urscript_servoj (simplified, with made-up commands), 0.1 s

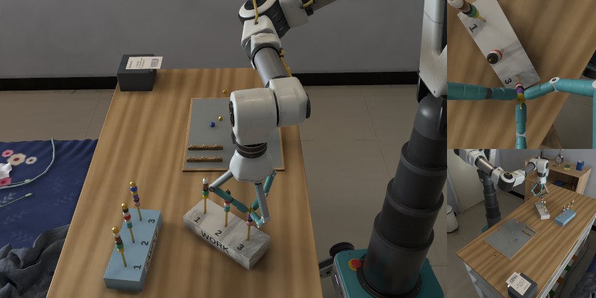R joints 67 6 -88 100 67 -93 -72, 457 149 913, 0 0 -100, -97 26 0, 12, tips 0 -13 167, 10 5 167, -11 6 168. Torso joints 460. Base. Camera 552 836 1729, -4 -75 -66, -100 9 -4
servoj([1.1646, 0.1048, -1.5372, 1.7437, 1.1652, -1.6269, -1.2611])
rq_move(237)
set_thumb([0.000, -0.013, 0.167])
set_index([0.010, 0.005, 0.167])
set_middle([-0.011, 0.006, 0.168])
set_torso([0.460])
set_base([0.000, 0.000, 0.0000])

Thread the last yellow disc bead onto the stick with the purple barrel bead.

rq_move(231)
set_thumb([0.000, -0.016, 0.167])
set_index([0.012, 0.007, 0.167])
set_middle([-0.013, 0.007, 0.168])
